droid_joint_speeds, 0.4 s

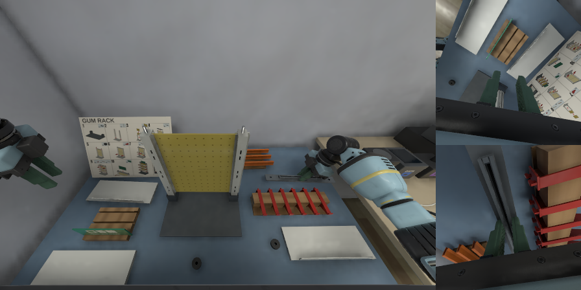R joints 64 41 -30 68 67 -91 100, 559 -381 74, 3 31 -95, -100 5 -1, 14. L joints 87 79 -45 120 -85 107 -28, 386 411 326, 3 -1 -100, 92 38 2, 28. Torso joints 435. Base. Head 0 43. Camera 181 0 631, 73 0 -69, 0 -100 0

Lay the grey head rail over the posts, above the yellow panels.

[-0.15, -0.21, 0.21, -0.26, -0.26, -0.11, -0.17, 1.00, -0.40, -0.19, 0.24, -0.14, -0.12, 0.15, -0.04, 0.75, 0.089, 0.000, 0.000, 0.000, 0.00, 0.00]
